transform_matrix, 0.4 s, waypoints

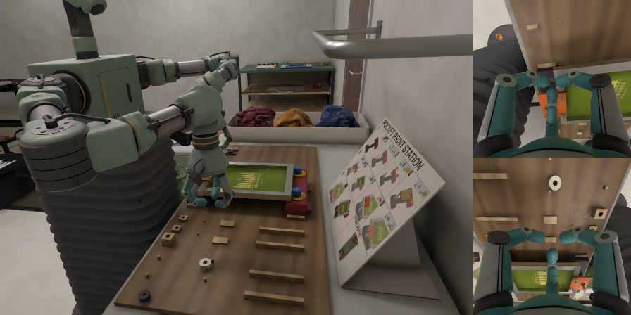R 454 -238 141, 1 0 -100, -87 49 0, 26, tips 0 -21 132, 18 11 132, -18 11 132. L 352 140 122, 0 1 -100, 93 38 0, 12, tips 0 15 132, 12 -6 132, -12 -6 132. Base. Camera 661 -829 521, -21 90 -39, 98 21 -6
right matrix: -0.494 -0.869 0.006 0.454 -0.869 0.494 0.000 -0.238 -0.003 -0.005 -1.000 0.141; gripper: 0.026; thumb: 0.000 -0.021 0.132; index: 0.018 0.011 0.132; middle: -0.018 0.011 0.132
left matrix: -0.376 0.927 -0.002 0.352 0.927 0.376 0.008 0.140 0.008 0.001 -1.000 0.122; gripper: 0.012; thumb: 0.000 0.015 0.132; index: 0.012 -0.006 0.132; middle: -0.012 -0.006 0.132
base: 0.000 0.000 0.000

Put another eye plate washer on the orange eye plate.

right matrix: -0.494 -0.869 0.006 0.454 -0.869 0.494 0.000 -0.238 -0.003 -0.005 -1.000 0.142; gripper: 0.027
left matrix: -0.662 0.750 0.002 0.363 0.750 0.662 0.005 0.066 0.002 0.004 -1.000 0.126; gripper: 0.000; thumb: 0.000 0.012 0.130; index: 0.007 -0.004 0.129; middle: -0.007 -0.004 0.129
